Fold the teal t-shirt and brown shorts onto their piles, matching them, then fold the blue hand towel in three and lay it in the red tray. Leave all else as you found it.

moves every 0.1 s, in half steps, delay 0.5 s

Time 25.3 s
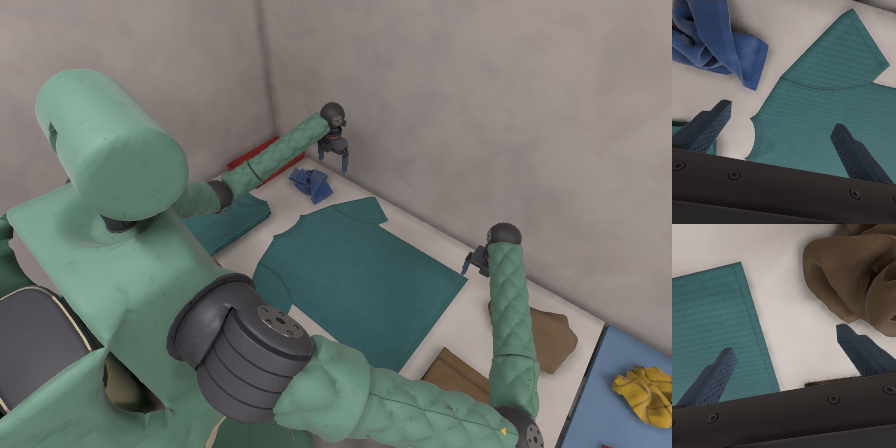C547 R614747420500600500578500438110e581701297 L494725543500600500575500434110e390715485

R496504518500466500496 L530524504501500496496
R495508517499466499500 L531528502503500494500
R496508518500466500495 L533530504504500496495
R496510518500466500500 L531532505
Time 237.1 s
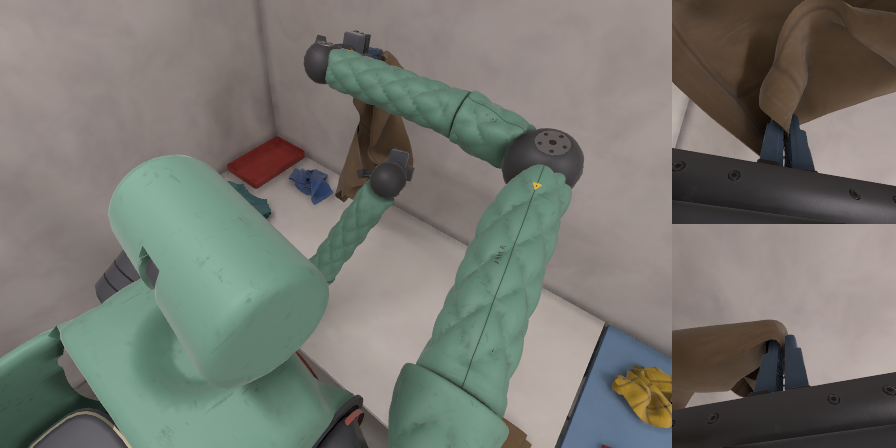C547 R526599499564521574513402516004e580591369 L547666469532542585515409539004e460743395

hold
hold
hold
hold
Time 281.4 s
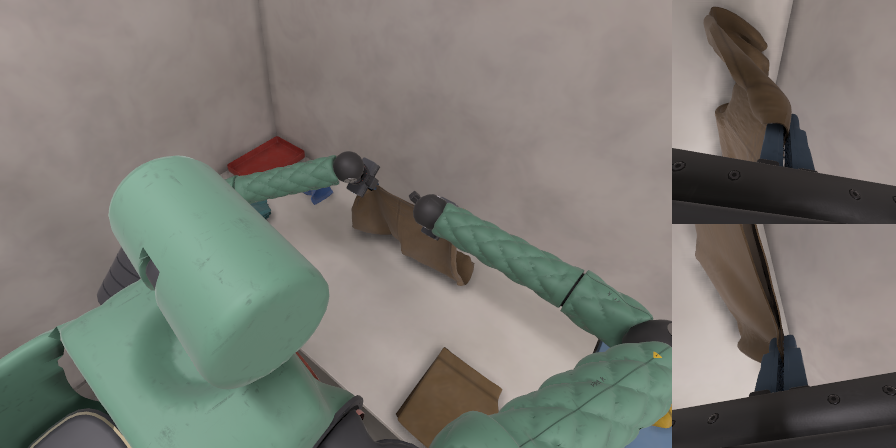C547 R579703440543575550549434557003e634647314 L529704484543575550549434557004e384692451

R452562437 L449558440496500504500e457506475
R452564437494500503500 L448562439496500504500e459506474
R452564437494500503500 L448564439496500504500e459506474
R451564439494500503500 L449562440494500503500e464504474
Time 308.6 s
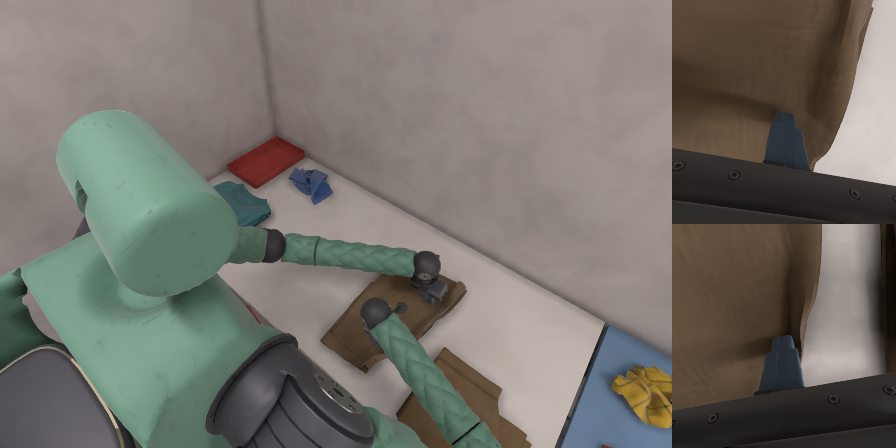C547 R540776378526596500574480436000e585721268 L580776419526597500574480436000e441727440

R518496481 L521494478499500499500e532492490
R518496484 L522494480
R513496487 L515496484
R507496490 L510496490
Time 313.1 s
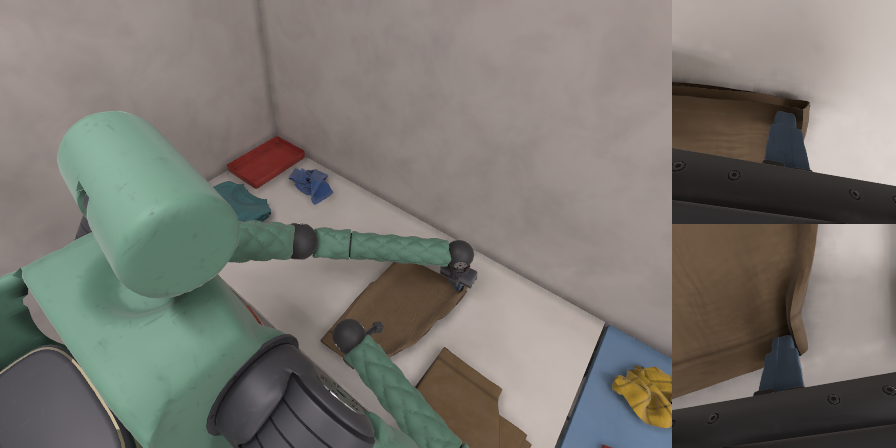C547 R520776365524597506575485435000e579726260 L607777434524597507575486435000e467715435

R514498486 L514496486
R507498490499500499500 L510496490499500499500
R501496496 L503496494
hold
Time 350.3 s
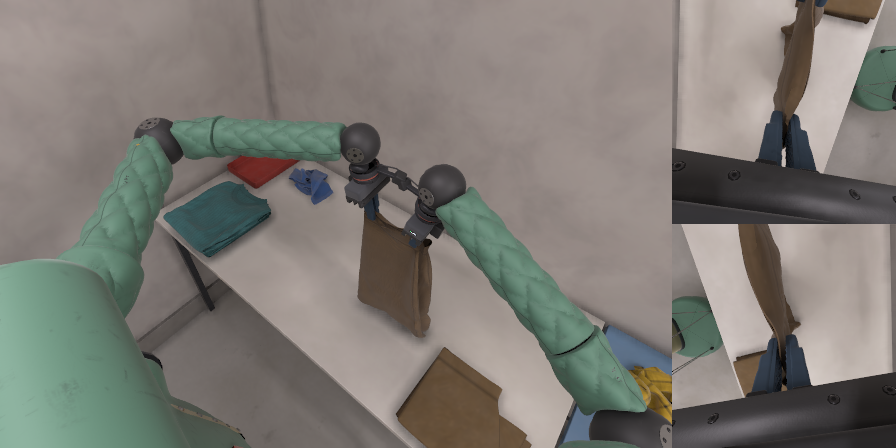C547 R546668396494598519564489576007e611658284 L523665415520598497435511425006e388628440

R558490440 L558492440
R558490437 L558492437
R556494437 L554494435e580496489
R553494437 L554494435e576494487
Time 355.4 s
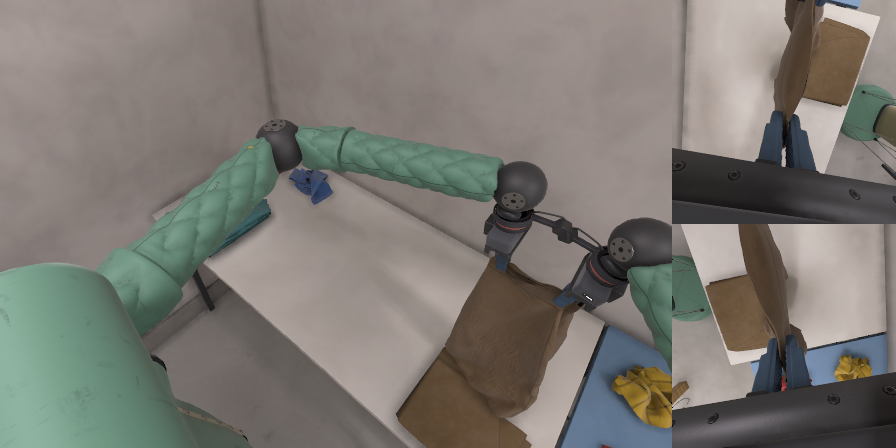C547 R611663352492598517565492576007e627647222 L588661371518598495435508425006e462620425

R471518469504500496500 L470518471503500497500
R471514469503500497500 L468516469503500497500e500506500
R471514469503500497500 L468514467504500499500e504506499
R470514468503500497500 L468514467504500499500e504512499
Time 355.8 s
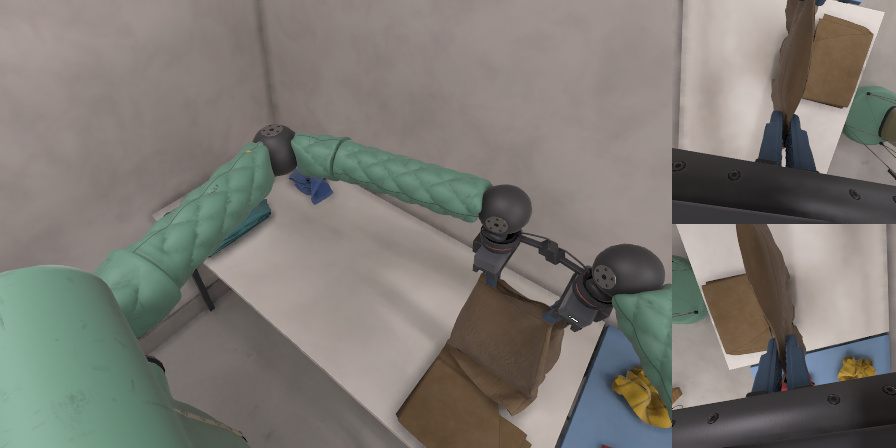C547 R607670346494598520565488575007e626650215 L583668366521598497435512425006e460624427

R470514468503500497500 L470516468503500497500e504516499
R471516469 L471518469e503516500
R470514471501500499500 L471516469501500499500
R470514468501500499500 L470516468501500499500
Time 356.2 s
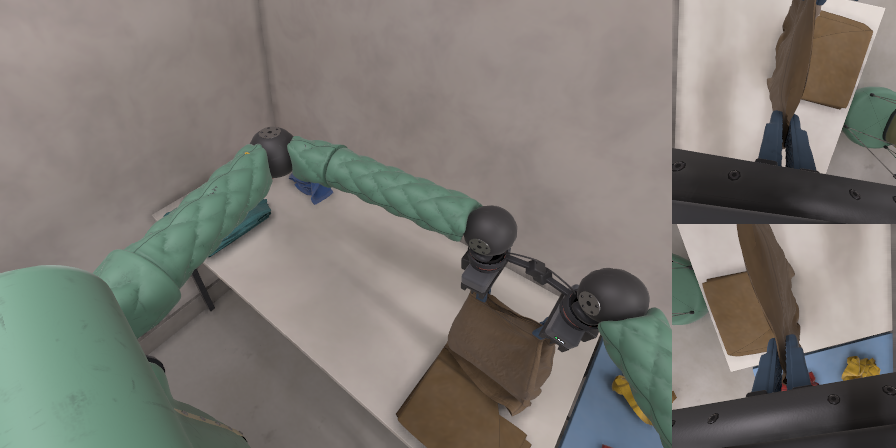C547 R602675340497597523564484575007e625652207 L577673359524597500436516425006e458626428

R471512469501500499500 L471512469501500499500
R477510475501500499500 L474510475501500499500
R483504483 L481506482
R489500492 L490502493
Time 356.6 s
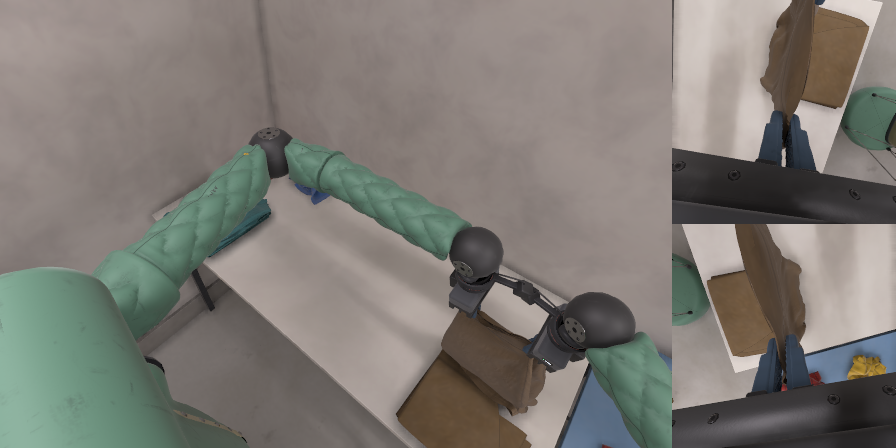C547 R596679333499597525564481575007e624652200 L571677352525597503436519426006e457627428

hold
hold
hold
L496496499501500499500
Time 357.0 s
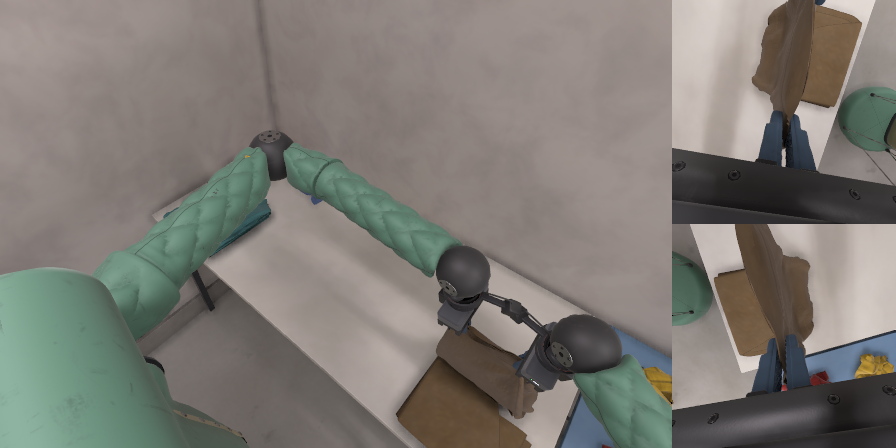C547 R590683327500597526564480574007e622652193 L566681346526596504436520426006e457629428

hold
hold
R496494501
hold
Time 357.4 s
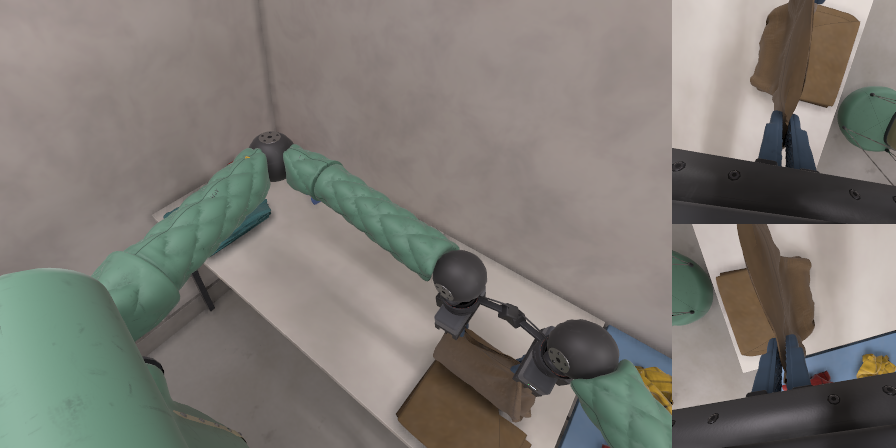C547 R589684326500597526564480574007e622652192 L565681345526596504436520426006e457629428

R496496501
hold
hold
hold
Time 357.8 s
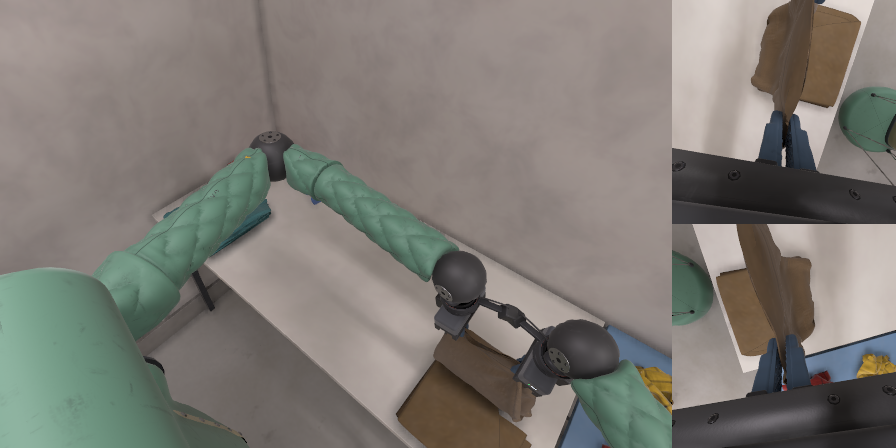C547 R589684326500597526564480574007e622652192 L565681345527596504436521426006e457629428

hold
hold
hold
hold
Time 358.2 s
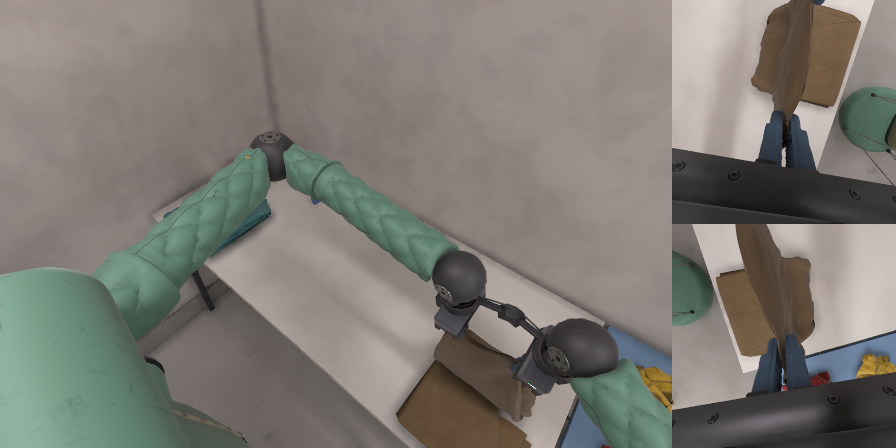C547 R589683326500597526564480574007e622652193 L565681345527596504436521426006e457629428

hold
R491492494 L491492494
R488488489 L488488489
R486484483 L486484483
R481484479 L481484479
R478486476 L478486476
R478488476e498490484 L477490478499500501500
R477492478499500501500 L477492478
R477494478497500503500 L478494476497500503500
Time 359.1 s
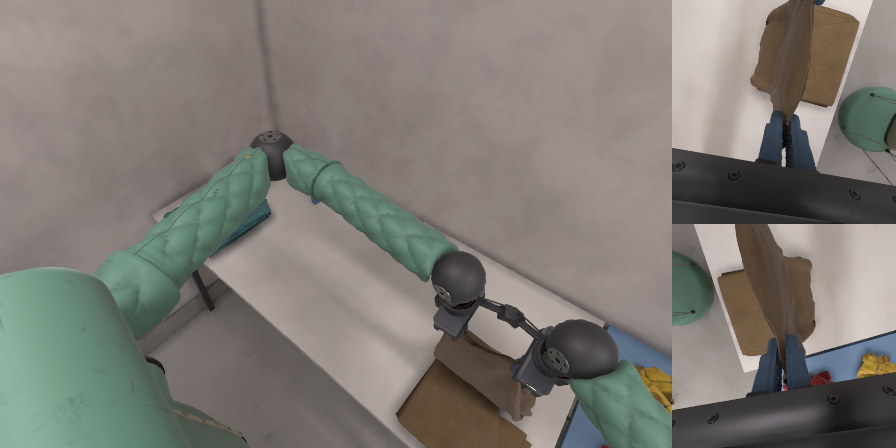C547 R588683325500597526564480574007e622652192 L564680344527596504436521426006e457629428

R478496476 L477496475
R478494476499500501500 L478496476499500501500
R481494482499500501500 L481496482499500501500
R486496486499500501500 L484496488
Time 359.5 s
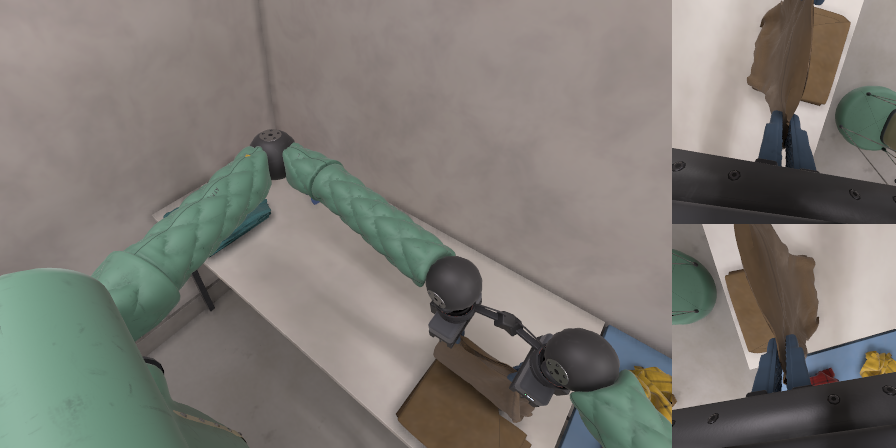C547 R585680320500597526564480574007e621649188 L560678339526596504436521426006e458628427

R490496493 L490496493
hold
hold
hold
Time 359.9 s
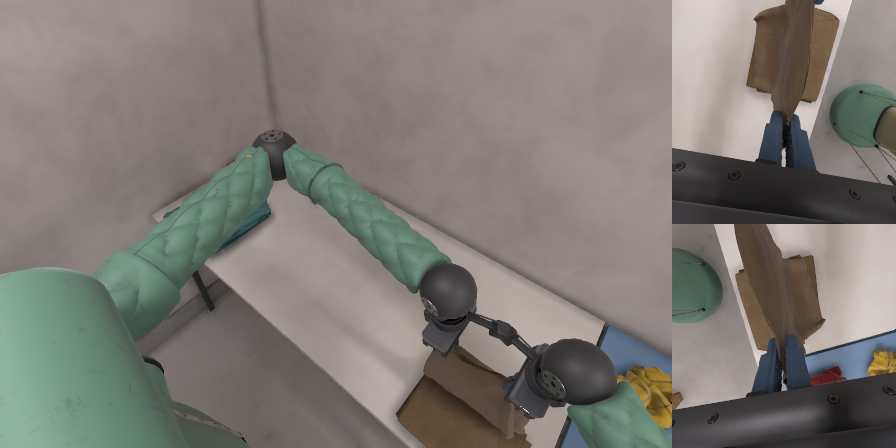C547 R580680315499597525564482575007e620648184 L556678334525597503436519426006e459628427

hold
hold
L494498500
hold
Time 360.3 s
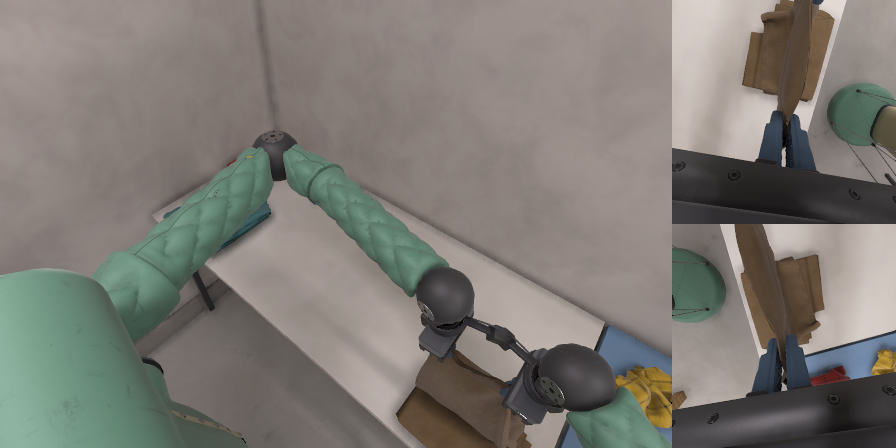C547 R579680313498597524564483575007e620648183 L554678332524597502436518426006e460628427

L496498501
hold
hold
hold
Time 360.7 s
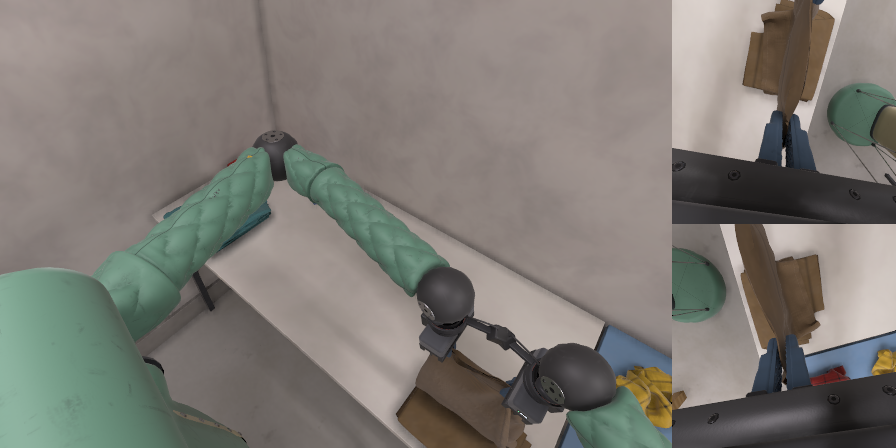C547 R579680313498597524564483575007e620648183 L555678332524597502436518426006e460628427

hold
hold
hold
hold
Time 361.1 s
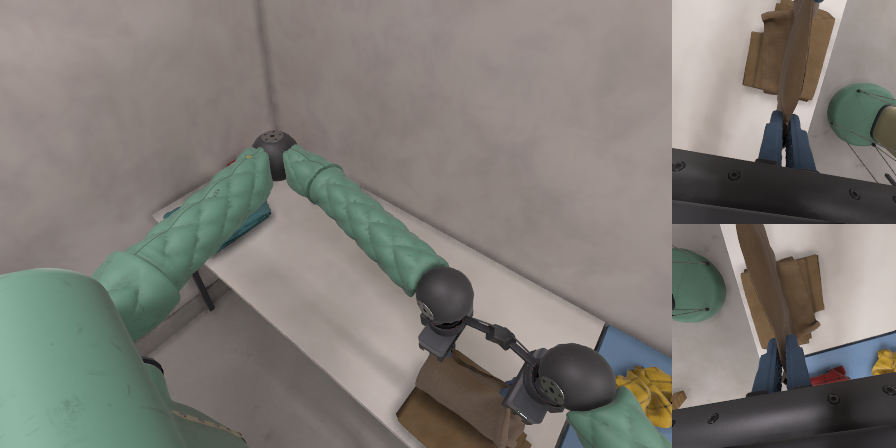C547 R579680313498597524564483575007e620648183 L554678333524597502436518426006e459628427

hold
hold
hold
hold
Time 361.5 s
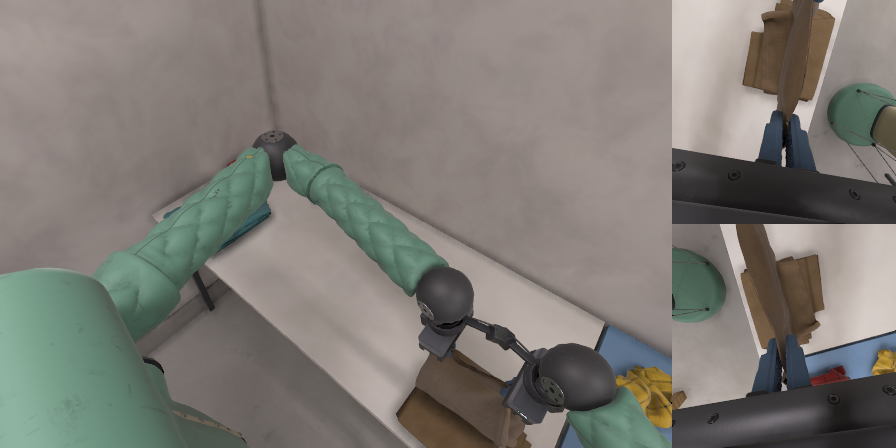C547 R579680313498597524564483575007e620648183 L554678333524597502436518426006e459628427

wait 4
R497494497 L497496497
R499492496 L499496496
R501490493 L500494494
R501490493 L503494494
R500490492 L503496491e511498497
R500488492 L501496493
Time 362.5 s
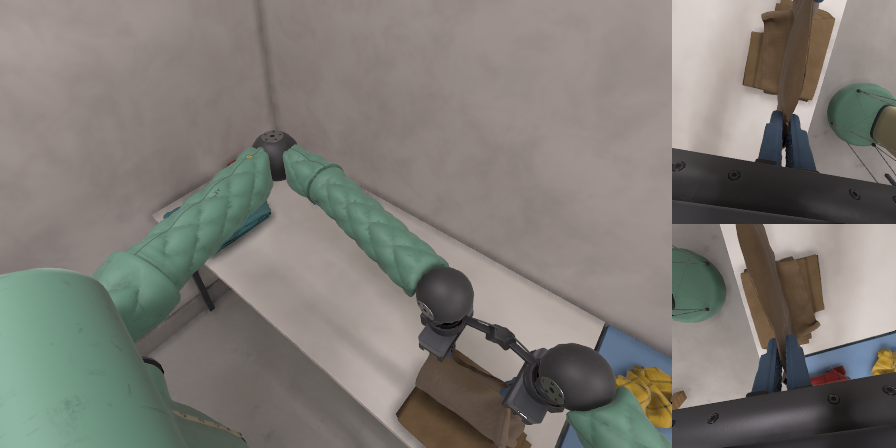C547 R579680313498597524564483575007e620648183 L554678333524597502436518426006e459628427

R501490493 L500496494
R500492494 L499496496
hold
hold
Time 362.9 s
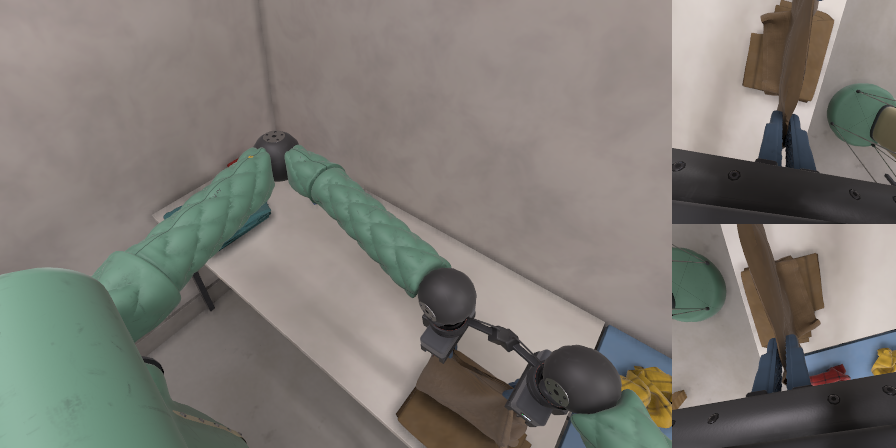C547 R580679312498597524564483575007e619647181 L555677332524597502436518426006e461628426

hold
R497496500
hold
hold
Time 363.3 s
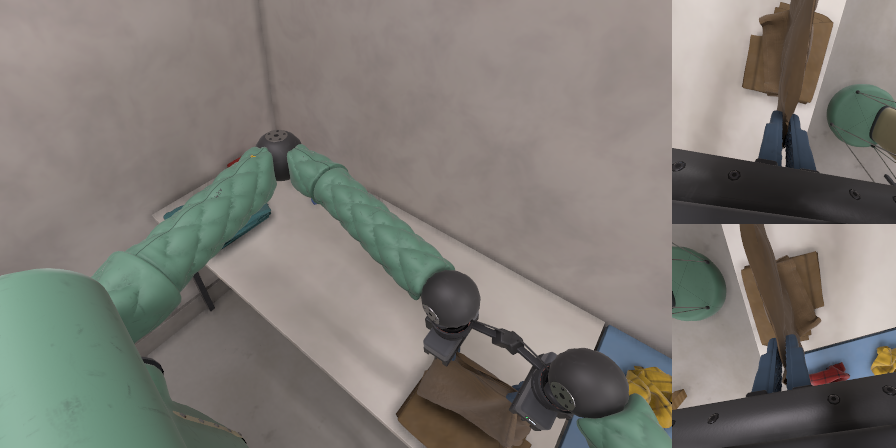C547 R581678311498597524564483575007e619646180 L556677330524597502436518426006e462627426

hold
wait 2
R492496500 L494498500
R489498500 L492498503
R486502500 L489498506
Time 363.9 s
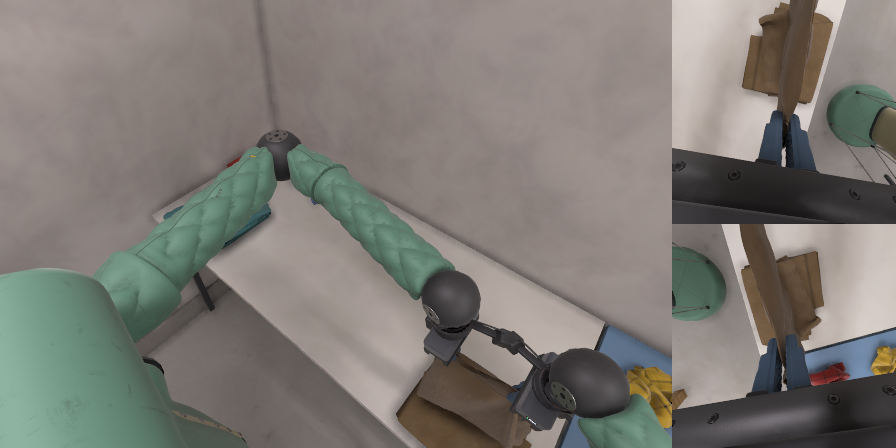C547 R581678311498597524564483575007e619646180 L556677330524597502436518426006e462627426

R483504500 L487498507
R482504502 L487498507
R482502502 L487498507
R484502502 L490498507
R489500500 L493498504
hold
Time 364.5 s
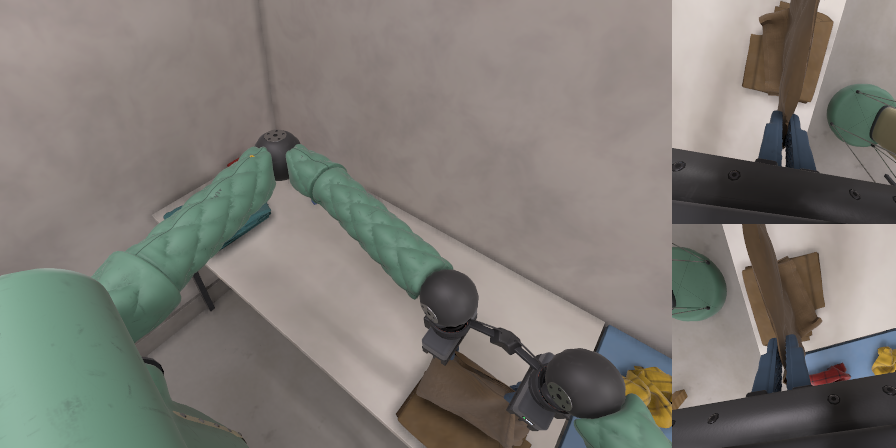C547 R579678311498597524564483575007e619646180 L555677331524597502436518426006e461627426

hold
hold
hold
hold
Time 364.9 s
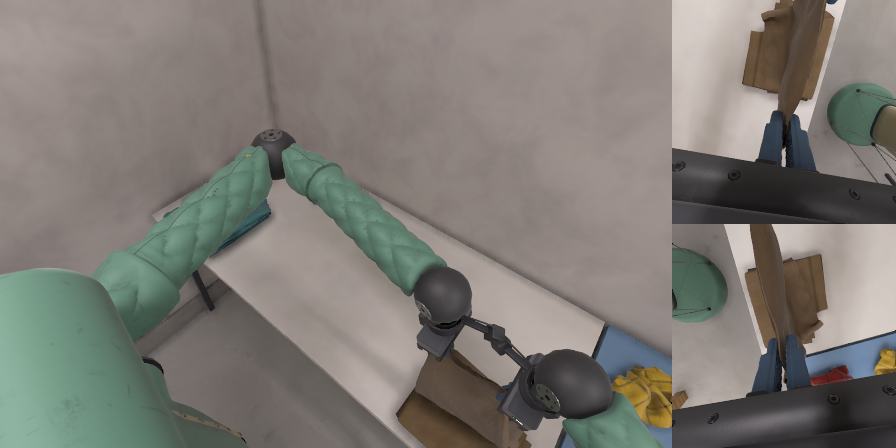C547 R576680311498597524564483575007e620647182 L554678333524597502436518426006e459627427

R496498501
hold
hold
hold
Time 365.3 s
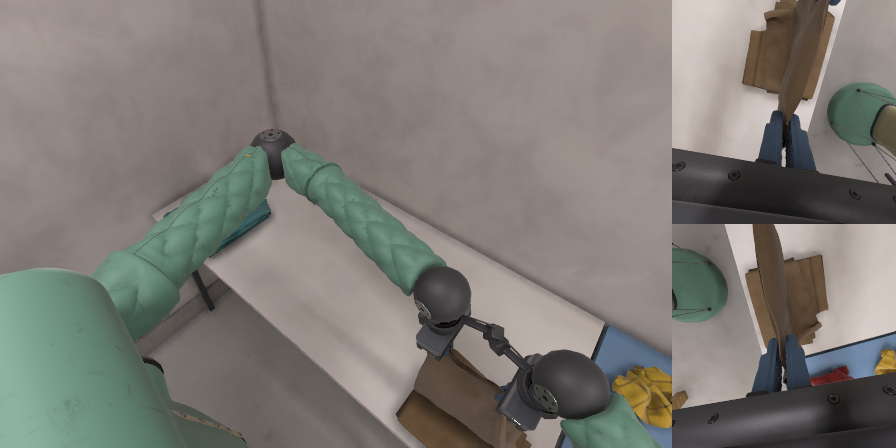C547 R576680311498597524564483575007e620647182 L553678333524597502436518426006e458628427

hold
hold
hold
hold
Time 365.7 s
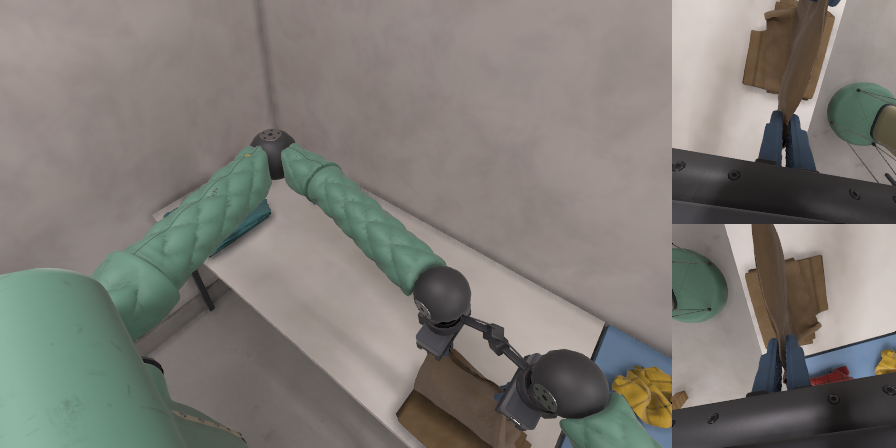C547 R576680311498597524564483575007e620648182 L553678333524597502436518426006e458628427

hold
R491504494499500501500 L490506493497500500500
R486516489 L484518488496500501500
R481528482496500501500 L480530481497500503500
R480536478494500503500 L477536475497500503500
R480540478496500504500 L477540475496500504500
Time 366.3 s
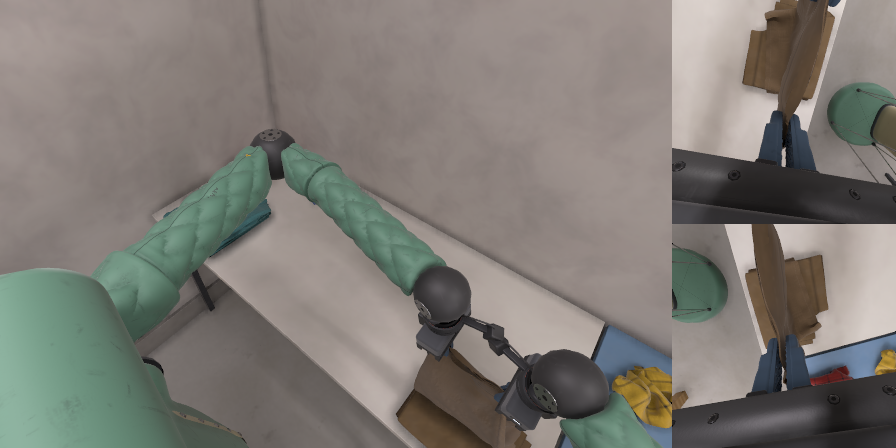C547 R576680311498597524564483575007e620648182 L553678333524597502436518426006e458627427

R478542479496500504500 L477542478494500506500
R480542481494500503500 L478544479493500504500
R481544482493500504500 L477546481493500504500
R483544483493500507500 L478544482493500507500e500534497
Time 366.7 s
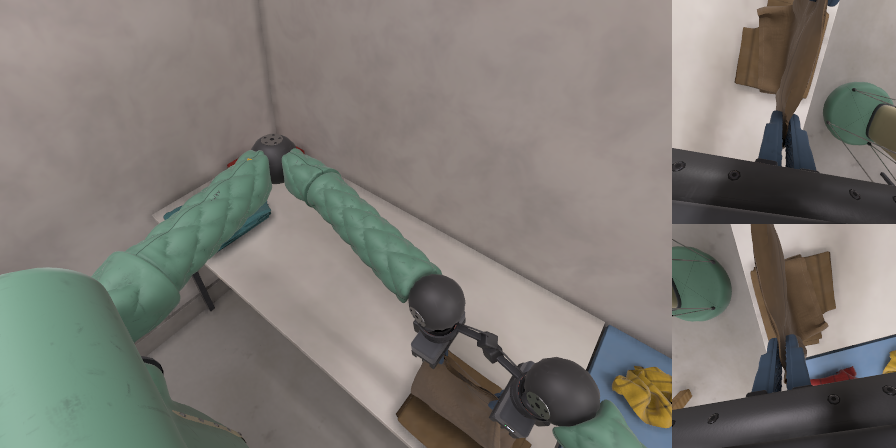C547 R573685309497598522564485575007e619648181 L551683330523597500435515425006e459631427

R484546485492500509500 L481544482492500509500e500534497
R488546489487500510500 L487546487487500510500
R494544497487500510500 L494546497487500510500
R506538511487500510500e506520531 L507540513487500510500
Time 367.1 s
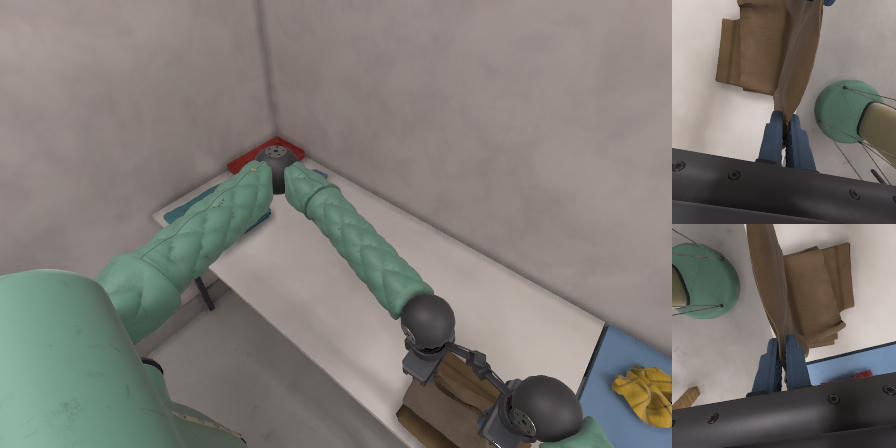C547 R570695304493598518565490576007e617651177 L547693325520598496435510425006e459638427

R516534521487500510500 L515534522487500510500
R522528529489500509500 L520528528487500510500
R522524529489500509500 L523526528489500509500
R523520531489500509500 L526522531489500509500
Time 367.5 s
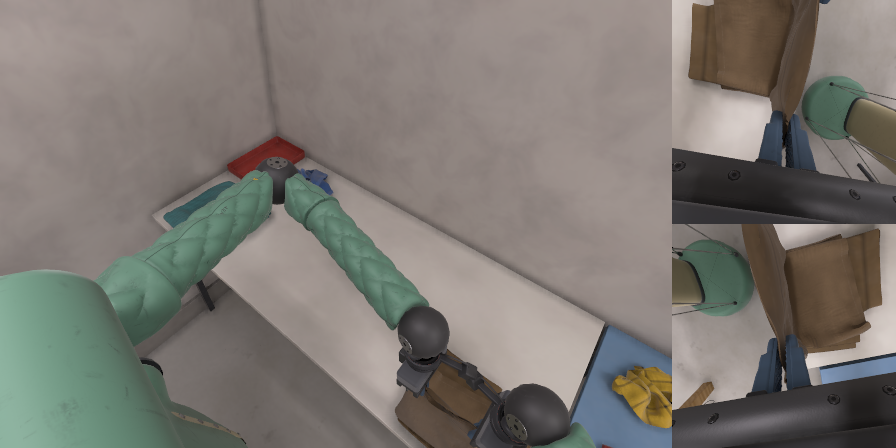C547 R567706301486598511565501576007e617654177 L544704322513599489435500424006e458646426

R523518531489500509500 L525518532489500509500
R525516532489500509500 L523516534489500509500
R526514534489500509500 L525514535489500509500
R526512534489500509500 L527514535489500509500e511514491
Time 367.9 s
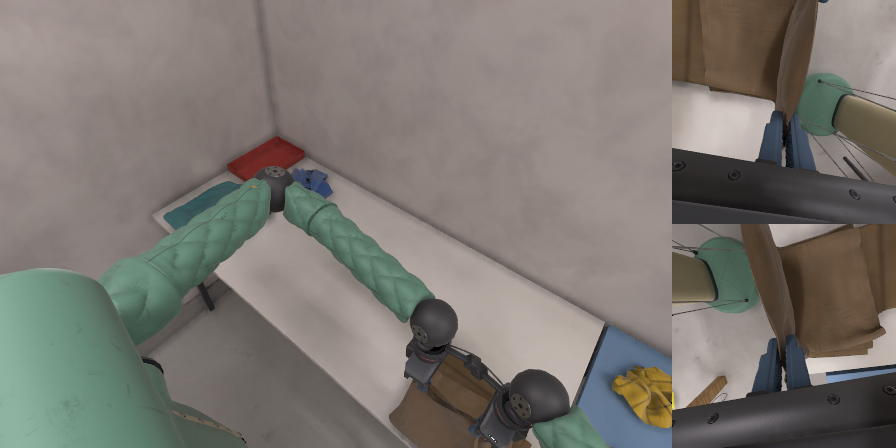C547 R572714307479598502565513575007e618659183 L548712327505598479435487425006e455654426

R527512535489500509500 L527514535490500510500
R526514534489500509500 L526516534490500510500
R525516532489500509500 L526518531489500509500
R523518531490500507500 L525520529489500509500
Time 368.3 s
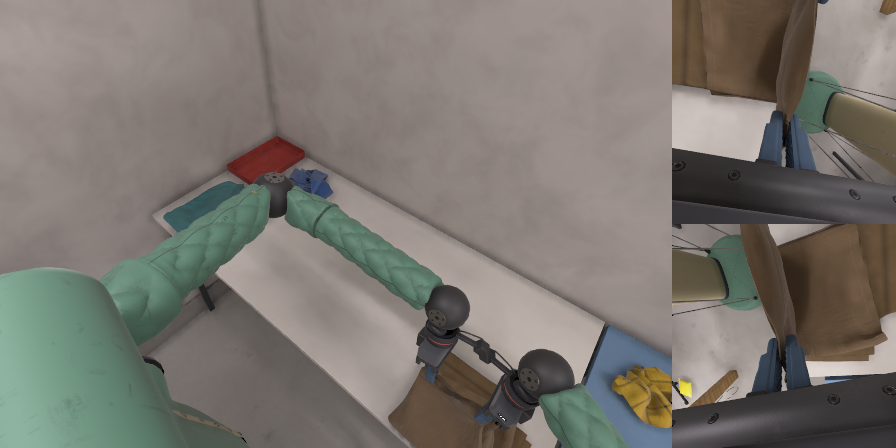C547 R578719313472596493563524574007e619664193 L554717334498596471436477427006e454658426

R523522531490500507500 L523522531489500509500
R523524531489500509500 L522524529489500509500
R522524529489500509500e498518559 L522526529492500509500
R522526527490500507500e498516557 L520528528492500509500
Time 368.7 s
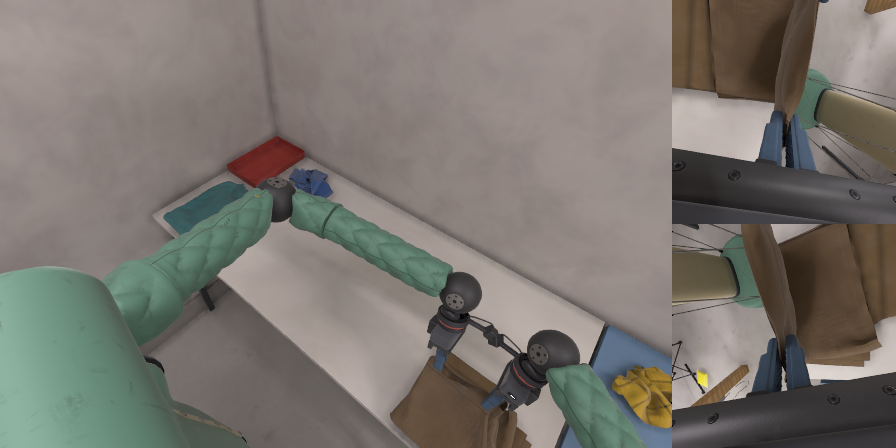C547 R584723321464592485561535571007e620668203 L561721342491592463439466429006e456661424

R522528527490500507500 L520530525489500509500
R519530527490500507500 L519532527489500509500
R517530525490500507500 L520532525490500507500e534520474
R517532525490500507500 L519532524492500509500
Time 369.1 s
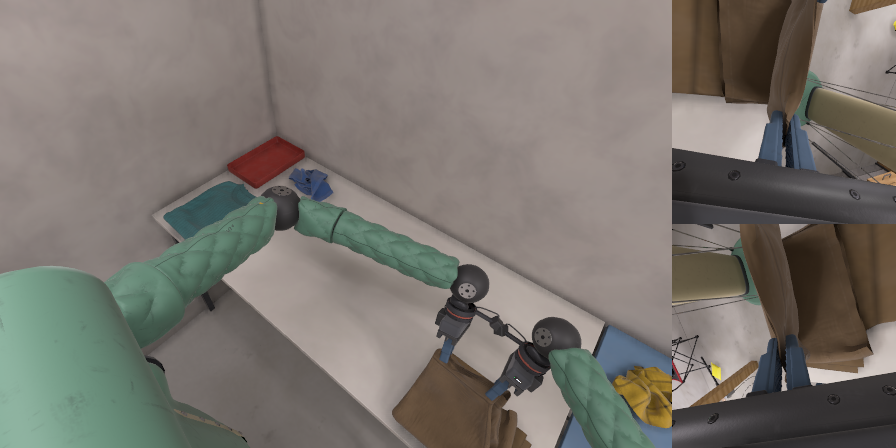C547 R590728328458588477558545568007e620672213 L567727349484588455441455433006e458666422

R519534524490500507500 L517534525492500509500
R516534521490500507500 L516536521490500507500
R514536520490500507500 L516538521490498507500
R513538518492500506500e487518560 L513538518493500507500
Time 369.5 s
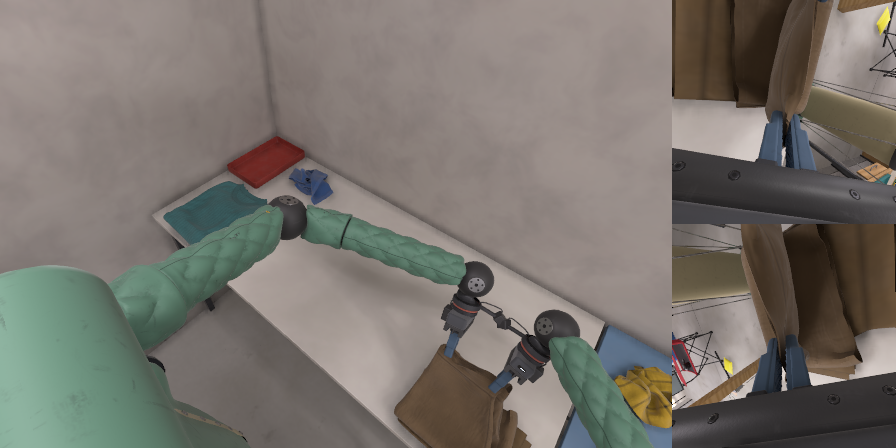C547 R595735334453583471555554564007e620675223 L572734355478583449444446437006e462671418

R512540517494500506500e491506558 L510542515493500507500
R513538515494500506500e493498560 L510544515494500506500
R509538514493500504500e490506560 L507542513494500506500
R506530511494500503500e487514551 L504534510494500503500
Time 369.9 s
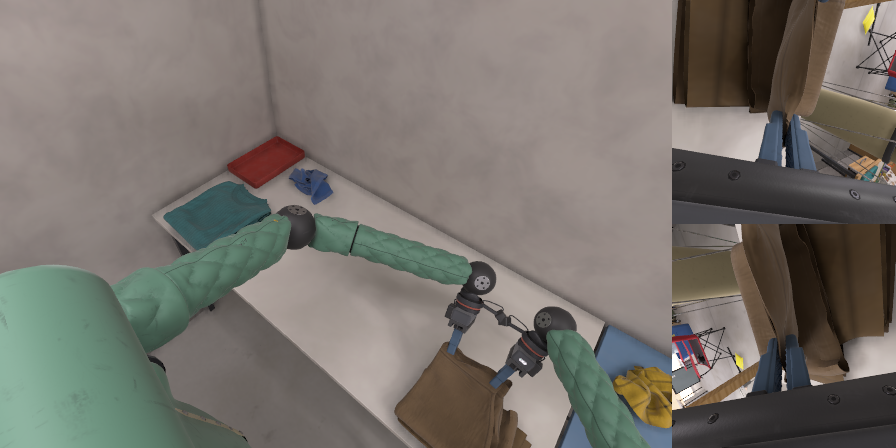C547 R600744339447577465551562560007e618680232 L577742360474578443448438441006e467675413

R503522506e486516537 L501522504
L499508501499500501500
R496500499
R496496499500500500500
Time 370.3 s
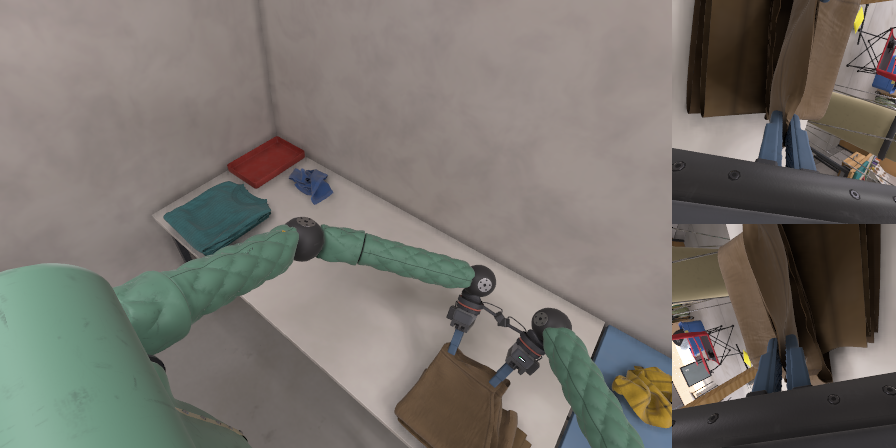C547 R603753343444572460548568556007e616681241 L580752364469573439452433444006e472680407

R497496500 L497496500
hold
hold
hold
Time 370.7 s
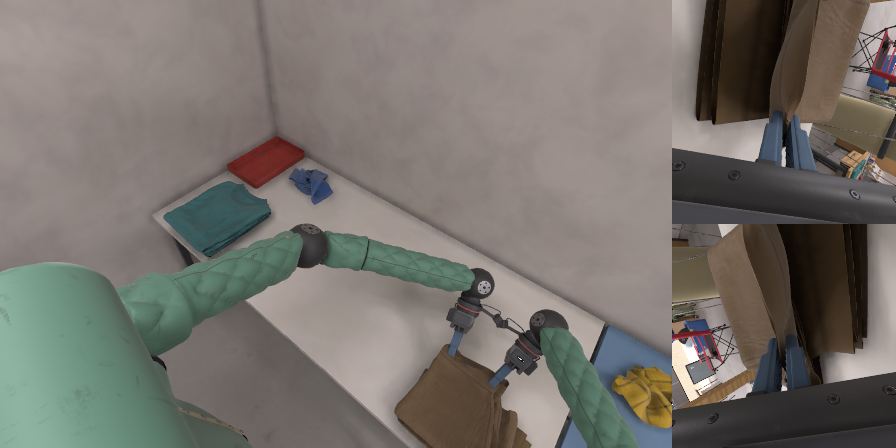C547 R604758344443571459547569555007e615682245 L581757365468571437453430446006e475683404

R499496501 L499498499
hold
L497496500
hold
